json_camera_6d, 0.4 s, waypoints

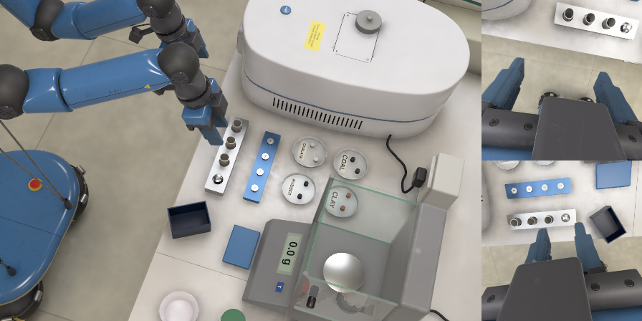R -48 -60 1342, 29 51 81, -21 86 -46, 34. L -106 -202 1462, 28 53 80, -30 84 -46, 94. Camera 1406, 5 -47 -88
{"right": {"position": [-0.048, -0.060, 1.342], "rotation": [0.935, 0.040, -0.354, -0.212, 0.860, -0.464], "gripper": 0.034}, "left": {"position": [-0.106, -0.202, 1.462], "rotation": [0.913, 0.108, -0.393, -0.296, 0.839, -0.456], "gripper": 0.094}}

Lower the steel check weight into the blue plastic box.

{"right": {"position": [-0.052, -0.017, 1.424], "rotation": [0.934, 0.039, -0.354, -0.212, 0.860, -0.463], "gripper": 0.034}, "left": {"position": [-0.110, -0.158, 1.545], "rotation": [0.913, 0.109, -0.393, -0.296, 0.839, -0.456], "gripper": 0.094}}
